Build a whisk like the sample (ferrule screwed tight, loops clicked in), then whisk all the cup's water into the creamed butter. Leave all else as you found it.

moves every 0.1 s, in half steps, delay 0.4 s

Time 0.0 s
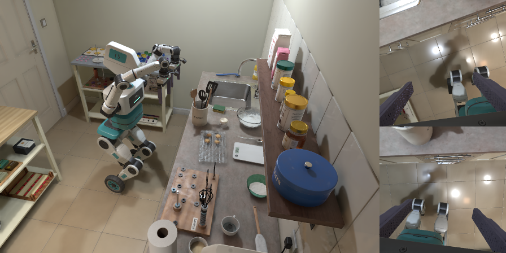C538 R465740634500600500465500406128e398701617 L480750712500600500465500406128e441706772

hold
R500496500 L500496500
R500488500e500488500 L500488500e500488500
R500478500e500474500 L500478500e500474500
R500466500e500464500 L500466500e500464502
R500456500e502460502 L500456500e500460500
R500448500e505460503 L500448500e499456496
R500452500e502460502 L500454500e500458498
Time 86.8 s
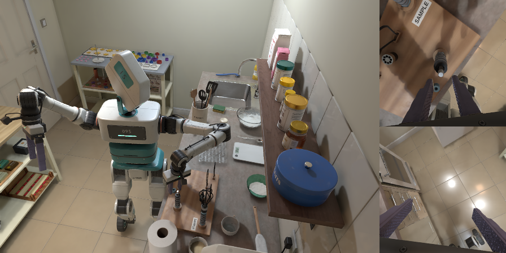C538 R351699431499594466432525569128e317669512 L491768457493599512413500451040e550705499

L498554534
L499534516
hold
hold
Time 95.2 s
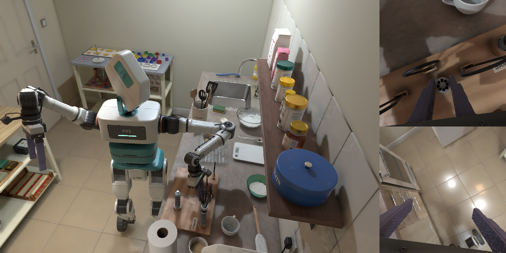C538 R351699430499594466432525569128e317669512 L530789461526596487455500411029e562722526

L460452483500474500500e484454435
L449436478502466499500
L448428477502462499500
L447424480500462500500
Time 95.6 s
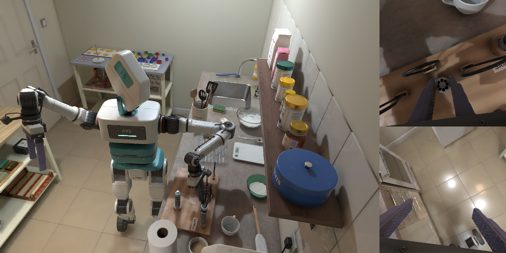C538 R351699431499594466432525569128e317669512 L530789461526596487456500410029e562722526

L450422480498462501500
L450422480498460501500
L450424480500460500500e453444450
L450432480500464500500e446432461
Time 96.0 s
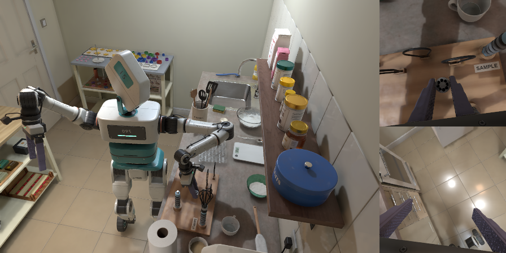C538 R351699430499594466432525569128e317669512 L518774456530595495482501402029e557710510

L447446480500468500500e442428469
L446472478500472500500e443442470
L452494479500476500500e453466470
L472502486498486501500
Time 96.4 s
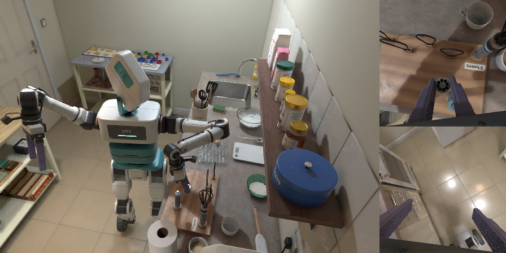C538 R351699430499594466432524569128e318669512 L507757451530595504511500401029e547699498

hold
hold
hold
L500514500
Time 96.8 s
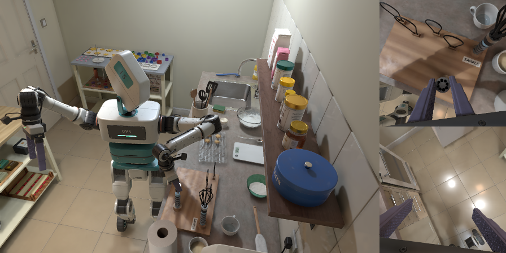C538 R351699430499594466432525569128e318669512 L497752447529595510531500405029e535686490

L501526502
L503520500
hold
L500500500
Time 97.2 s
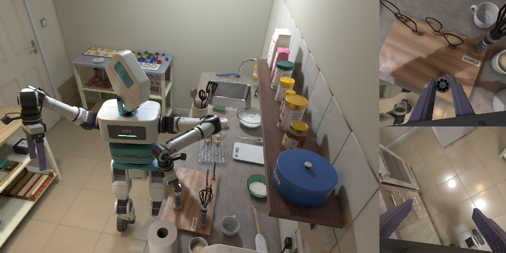C538 R351699431499594466431525569128e318669512 L496752447528596509532500405029e534686490

hold
L500500500502500499512
hold
hold
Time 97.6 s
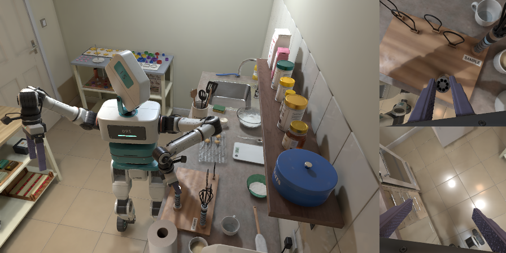C538 R351699430499594466432525569128e318669512 L497756447528596509532500405029e535688489

hold
hold
hold
hold
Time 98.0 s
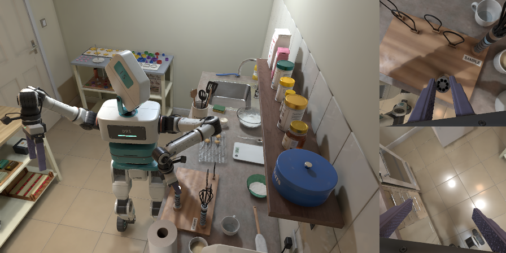C538 R351699430499594466432525569128e318669512 L497756447528595510532500405029e535688489

hold
L498502501496500511500
L497504500491500524500
L499504498490500530500
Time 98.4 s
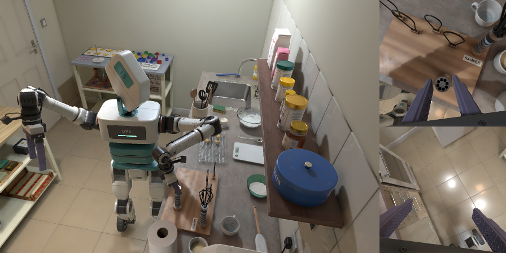C538 R351699430499594466432525569128e318669512 L497756447528595510532500405041e535688489

L499504498490500530500
L497504500492500523500
L497502500493500518500
hold
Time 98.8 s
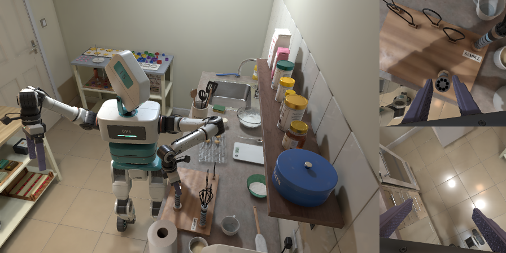C538 R351699430499594466432525569128e317669512 L496756447517598506532500405041e539690493

L500500500500500503500
hold
hold
L500502500500466500500
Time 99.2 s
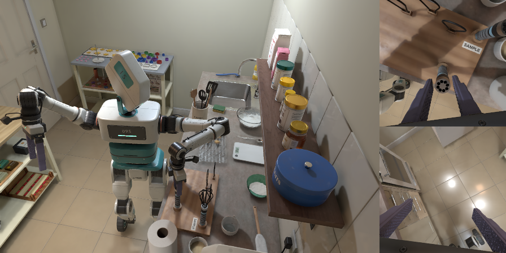C538 R351699430499594466432525569128e317669512 L496757447501600500531500405041e548696500

L500502500500438500500e495482506
L500500500500456500500
L500498500500484500500
L500500500500498500500
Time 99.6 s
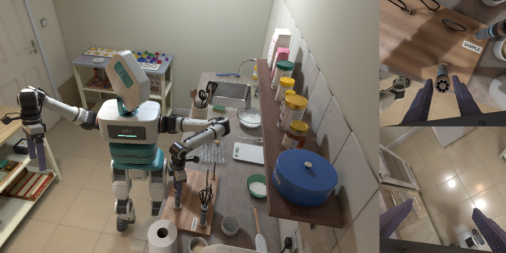C538 R351699430499594466432525569128e317669512 L496757447500600500535500406041e548696500

hold
L500500500500502500477
hold
hold
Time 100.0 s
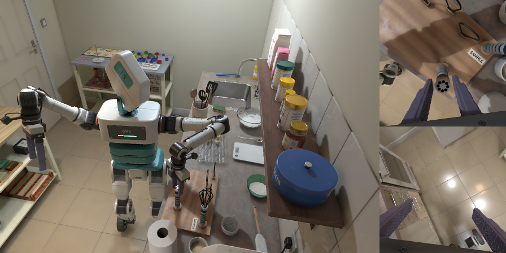C538 R351699431499594466432525569128e318669512 L496757447500600500559500419041e547694501

hold
hold
hold
hold
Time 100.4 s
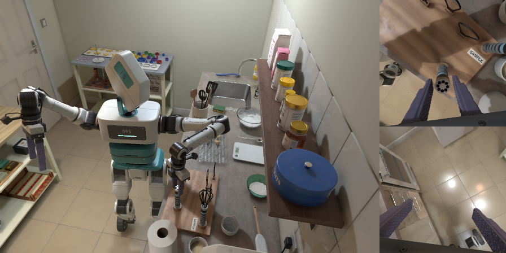C538 R351699430499594466432525569128e318669512 L496757447500600500558500418040e547694501

hold
L500500500500542500500
L500500500500586500500e502508496
L500500500500602500500
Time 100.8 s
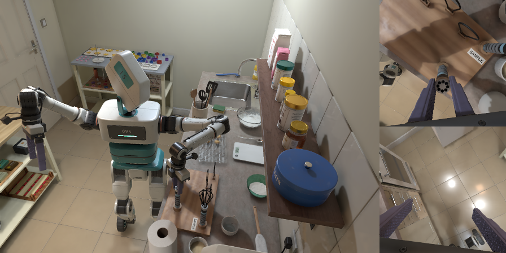C538 R351699430499594466432525569128e318669512 L496757447500600500558500418029e547694501

L500500500500604500500e500506497
L500500500500604500500
L500500500500604500500
L500500500500604500500
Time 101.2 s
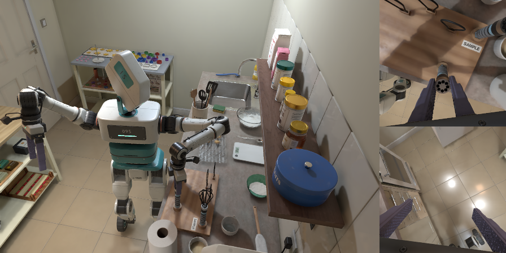C538 R351699430499594466432525569128e318669512 L496757447500600500520500402029e548695501

L500500500500604500500e500504497
L500500500500604500500
L500500500500604500500
L500500500500604500500
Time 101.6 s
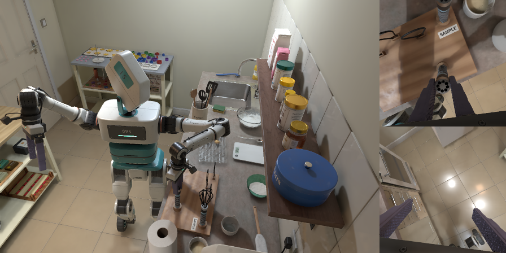C538 R351699430499594466432525569128e318669512 L496757447500600500445500417029e548697500

L500500500500602500500e500506497
L500500500500602500500
L500500500500604500500
L500500500500604500500e500506497
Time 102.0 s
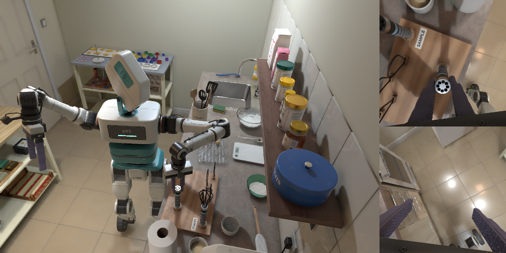C538 R351699430499594466432525569128e318669512 L496757447500600500402500481029e549699499

L500500500500604500500
L500500500500604500500
L500500500502604499500e499504496
L500500500502604499500
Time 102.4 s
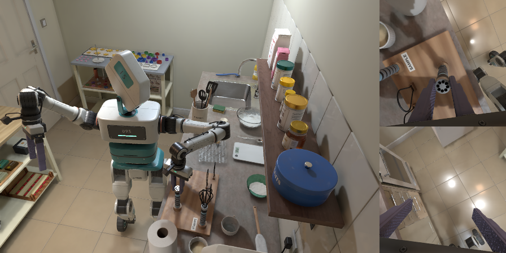C538 R351699430499594466432525569128e318669512 L496757447500600500417500555029e549702499

L498500501500604500500
L498500501500604500500e500502500
L500500500500604500500
L500500500500604500500
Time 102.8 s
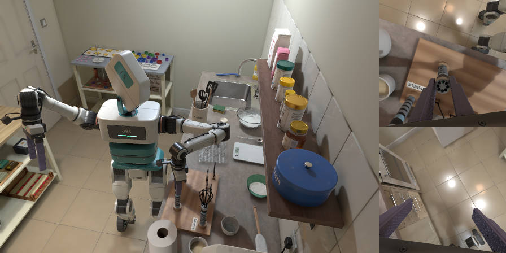C538 R351699430499594466432525569128e317669512 L496757447500600500481500598029e549703498

L500500500500602500500
L500500500500602500500e502506499
L500500500500604500500
L500500500500604500500
